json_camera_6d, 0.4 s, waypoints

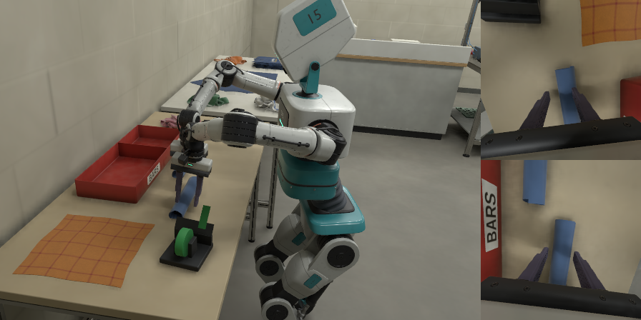R -192 91 1526, -5 91 42, 99 11 -13, 61. L -185 140 1411, -17 89 43, -97 -22 7, 54. Base. Camera 770, 5 -91 -42
{"right": {"position": [-0.192, 0.091, 1.526], "rotation": [0.164, -0.406, 0.899, 0.985, 0.115, -0.127], "gripper": 0.061}, "left": {"position": [-0.185, 0.140, 1.411], "rotation": [-0.156, 0.410, -0.899, -0.973, -0.221, 0.068], "gripper": 0.054}, "base": [0.000, 0.000, 0.000]}

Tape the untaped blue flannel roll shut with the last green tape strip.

{"right": {"position": [-0.192, 0.102, 1.531], "rotation": [0.161, -0.406, 0.899, 0.986, 0.114, -0.125], "gripper": 0.054}, "left": {"position": [-0.185, 0.140, 1.411], "rotation": [-0.156, 0.410, -0.899, -0.973, -0.221, 0.068], "gripper": 0.054}, "base": [0.000, 0.000, 0.000]}
